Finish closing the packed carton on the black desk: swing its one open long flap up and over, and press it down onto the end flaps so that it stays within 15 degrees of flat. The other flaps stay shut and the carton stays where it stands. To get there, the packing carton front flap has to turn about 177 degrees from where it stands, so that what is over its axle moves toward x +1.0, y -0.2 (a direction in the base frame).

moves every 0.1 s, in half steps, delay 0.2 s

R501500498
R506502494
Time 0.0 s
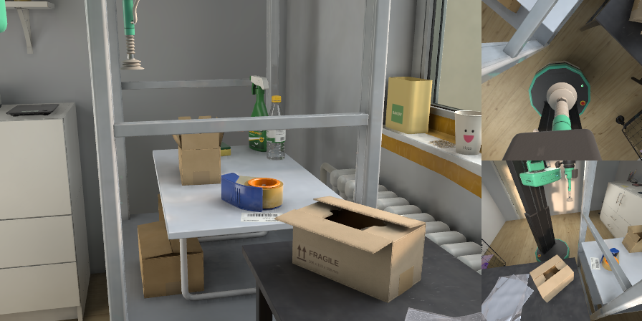C515 R449517485500600500583500444040e416385449

R513506487501500498500
R529516476505500496500
R545526462506500494500
R562536449508500491500
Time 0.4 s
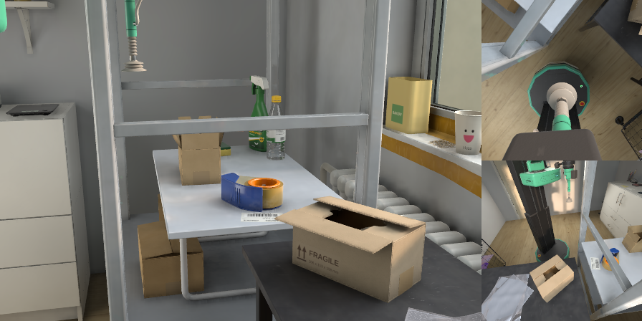C515 R450518484501600501583499444040e417386449

R574544442507500488500
R579548438507500485500
R581548438505500484500
R580548437503500483500
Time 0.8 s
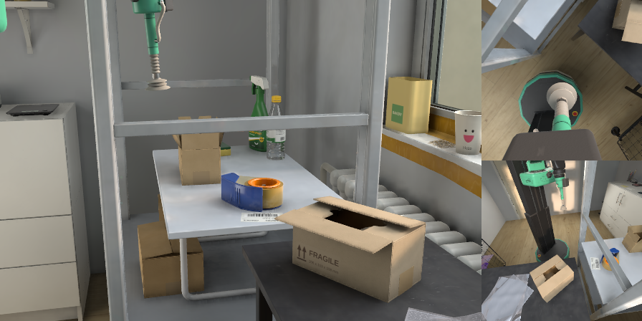C515 R461525475506600506583498444040e425389446

R579550438502500482500
R579552441502502482500
R580554439499502483500
R580554439499500483500
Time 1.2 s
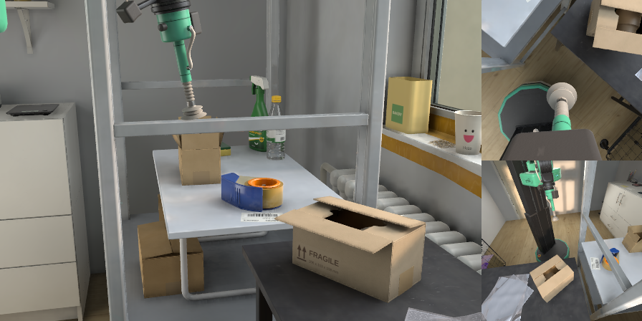C515 R478535462517598509582491444040e437396443

R580556439499500483500
R580558439499500483500
R579560441497502482500
R578562447497502482500
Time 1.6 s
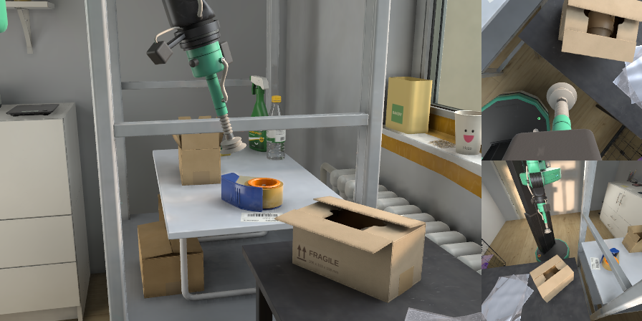C515 R497548450529595508580481443040e449407438

R575566452497502482500
R566568463499500483500
R555566476498500485500
R538554488499502487500
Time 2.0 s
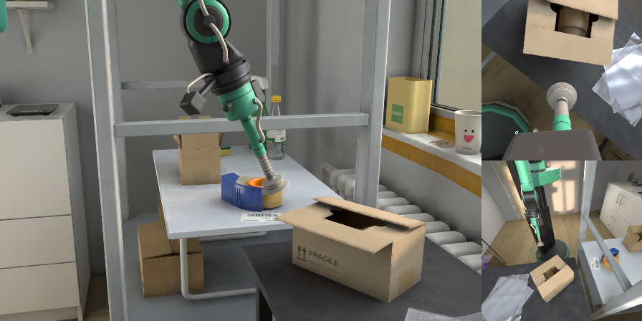C515 R513562439540592506577471443040e460422432

R521538497
R509520501500500496500
hold
hold
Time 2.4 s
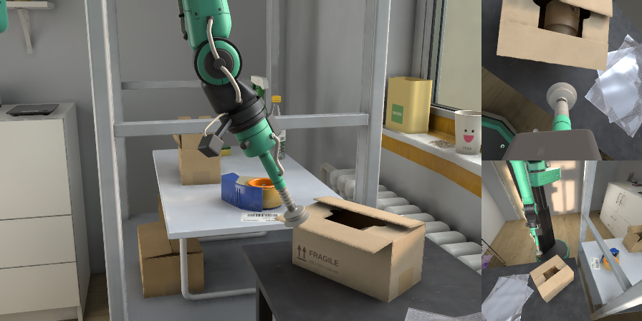C515 R520572437546589505574465443040e465435430

hold
hold
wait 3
R501506503
R504516505
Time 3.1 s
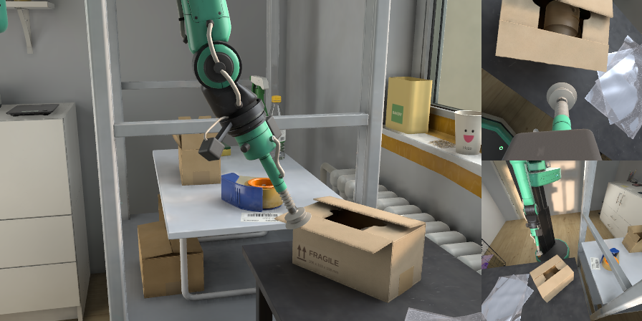C515 R520573437546588506574465443040e465436430

R510532511
R515546514
R514552516503500499500
R514550516
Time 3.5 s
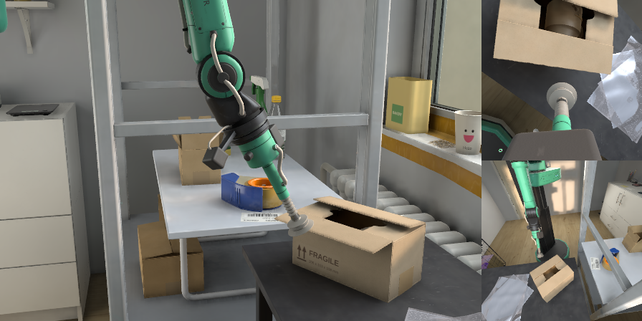C515 R522577438546589506574465443040e466440431

R517540515
R519526519
R521506520503500499500
R519488519
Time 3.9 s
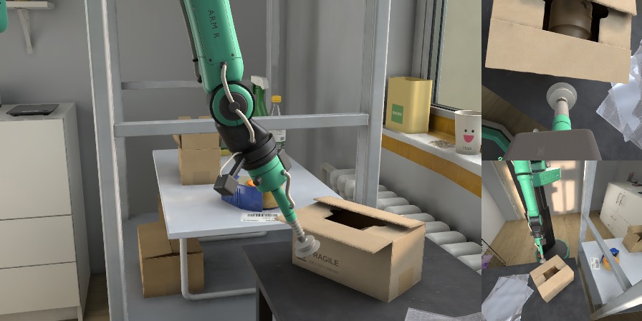C515 R526587442546588507574466443040e467451433

R513470513
R509458508
R507452504
R506452506
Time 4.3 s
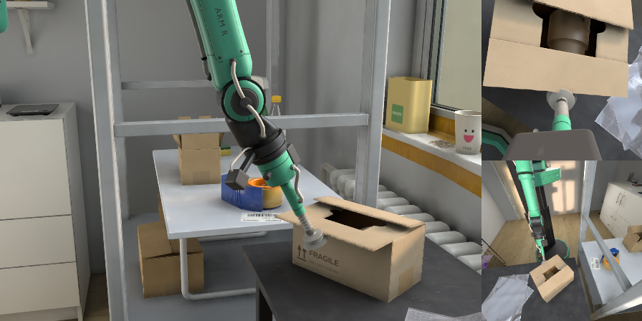C515 R529585445546588508574466442040e467451435

R514458516502498501500
R526466526
R540476534502500501500
R545484542503500499500
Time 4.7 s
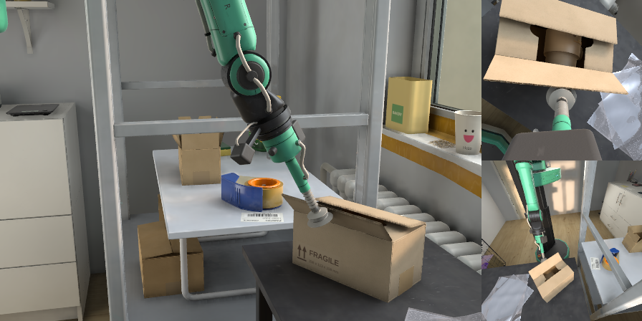C515 R531576447546588508575467442040e467444435

R546496543504500500500
R545504542
R538512538502498501500
R530518531502498501500
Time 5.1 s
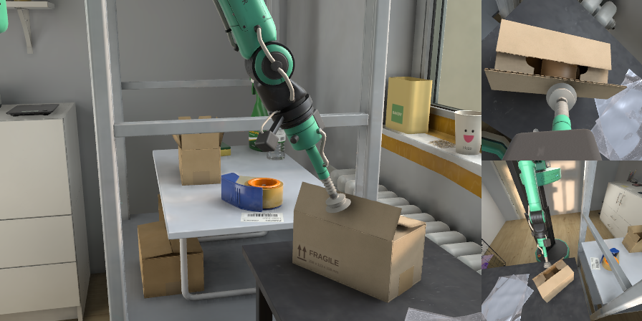C515 R541573456546588510575468442040e467445439

R521520520
R512520515
R506516509501500498500
R502516504
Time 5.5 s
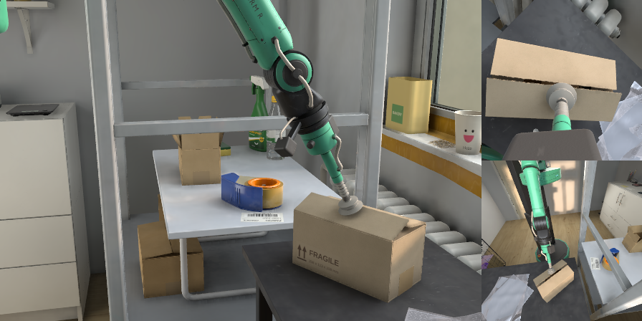C515 R547577462545589512576470442040e467454441

R500514500
R501512498
R499508497
hold
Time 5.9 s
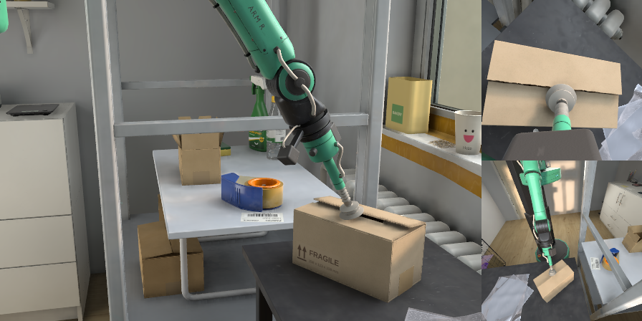C515 R548580463545588512576469442040e467459441

hold
hold
R492492497
R489480498
R482462496
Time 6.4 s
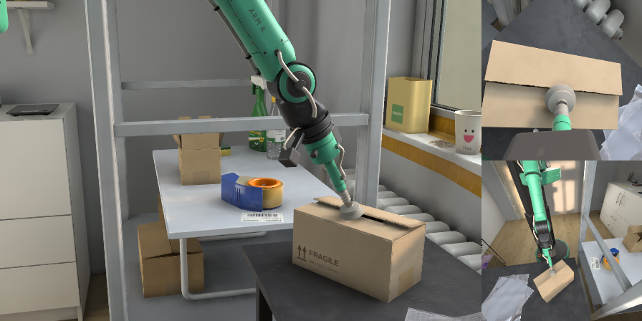C515 R549581463545588512575469442040e467460441

R476444492
R469426490
R460420489
R457426490
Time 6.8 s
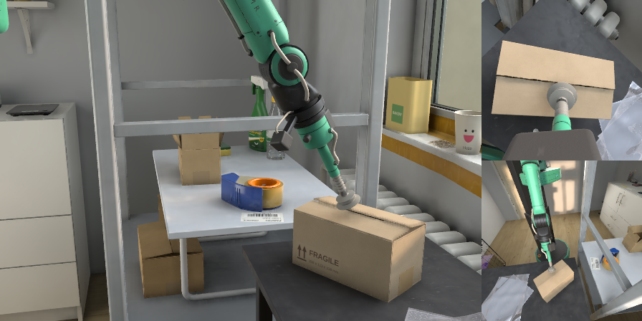C515 R545572462545588512575469442040e467451441

R460440489
R470458491
R483472494
hold
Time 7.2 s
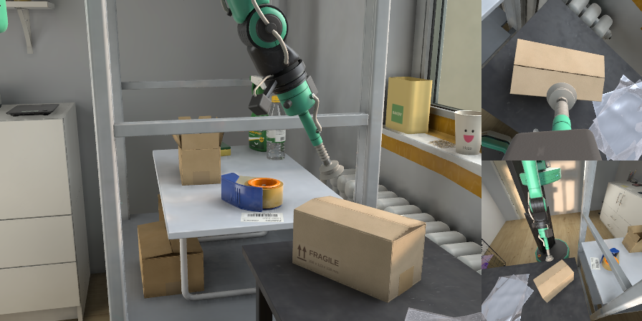C515 R536558460546588512575469442040e463433440

R497496498
hold
hold
Re488512497
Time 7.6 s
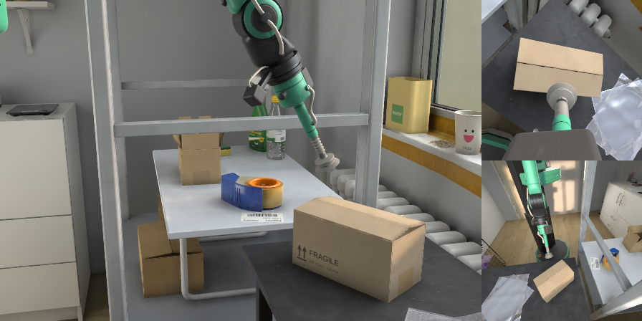C515 R535556459545588512575469442040e462429440

hold
hold
hold
hold
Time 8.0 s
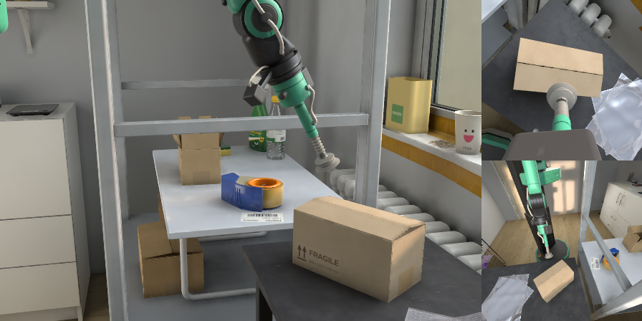C515 R535556459545588512575469442040e462429440

hold
hold
hold
hold
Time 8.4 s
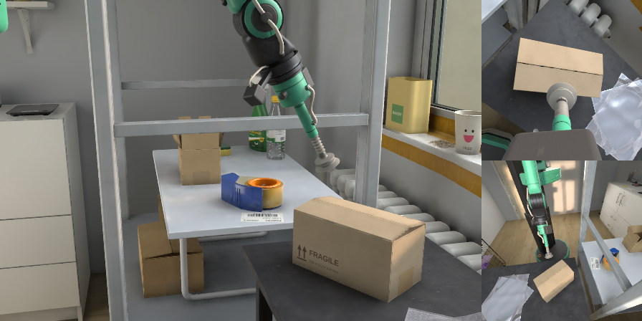C515 R535556459545588512575469442040e462429440

done
